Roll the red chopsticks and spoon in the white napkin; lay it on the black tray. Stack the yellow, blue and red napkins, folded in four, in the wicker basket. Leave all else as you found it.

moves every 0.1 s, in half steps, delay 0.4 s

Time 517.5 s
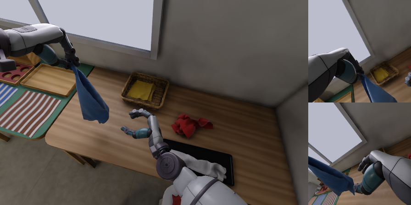C554 R487639326414533538541500591049t521523654i530593655m506593655e579587190 L442582348520595526465531412000t520451654i531436655m506442653e317585329

hold
hold
hold
hold
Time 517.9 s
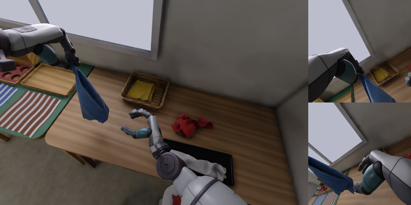C554 R487639326414533538541500591049t521523654i530593655m506593655e579587190 L442582348520595526465531412000t520451654i531436655m506442653e317585329

hold
hold
hold
hold
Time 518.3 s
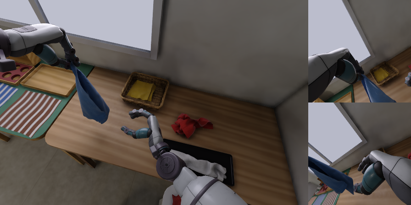C554 R487639326414533538541500591049t521523654i530593655m506593655e579587190 L442582348520595526465531412000t520451654i531436655m506442653e317585329

hold
hold
hold
hold
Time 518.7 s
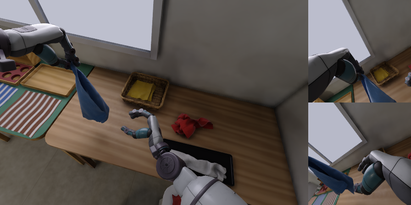C554 R487639326414533538541500591049t521523654i530593655m506593655e579587190 L442582348520595526465531412000t520451654i531436655m506442653e317585329

hold
hold
hold
R496498498501498502500
